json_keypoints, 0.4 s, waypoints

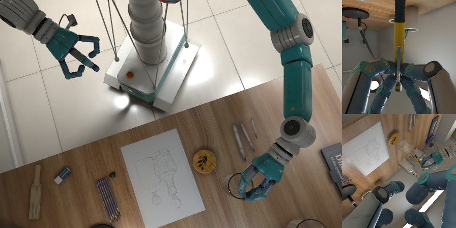R 416 101 317, 7 80 -60, 27 56 78, 5, tips 0 0 123, 19 0 91, 0 19 91, -19 0 91. L 533 602 216, 91 -20 -37, -11 74 -66, 10, tips 0 10 121, 13 0 122, 0 -13 122, -11 0 122. Camera 582 402 1027, -19 -9 -98, -43 90 0
{"right": {"points": [406.7, 5.4, 389.1, 412.1, 94.1, 307.5, 419.0, 108.3, 327.3], "thumb": [0.0, 0.3, 123.2], "index": [19.5, 0.0, 91.1], "middle": [0.0, 19.0, 90.8], "ring": [-19.5, 0.0, 91.1]}, "left": {"points": [423.9, 626.0, 260.5, 531.2, 613.2, 206.1, 534.4, 591.0, 225.8], "thumb": [0.0, 10.3, 121.0], "index": [12.6, 0.0, 121.9], "middle": [0.0, -12.9, 121.9], "ring": [-11.1, 0.0, 121.8]}}

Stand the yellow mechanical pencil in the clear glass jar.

{"right": {"points": [406.7, 5.4, 389.1, 411.9, 94.0, 307.2, 419.0, 108.5, 327.5], "thumb": [0.0, 0.1, 123.6], "index": [19.6, 0.0, 91.0], "middle": [0.0, 19.2, 90.7], "ring": [-19.6, 0.0, 91.0]}, "left": {"points": [422.3, 624.0, 199.4, 530.6, 608.7, 149.0, 532.7, 593.7, 162.2], "thumb": [0.0, 1.5, 116.1], "index": [-3.3, 0.0, 112.0], "middle": [0.0, 2.8, 112.2], "ring": [4.8, 0.0, 112.0]}}
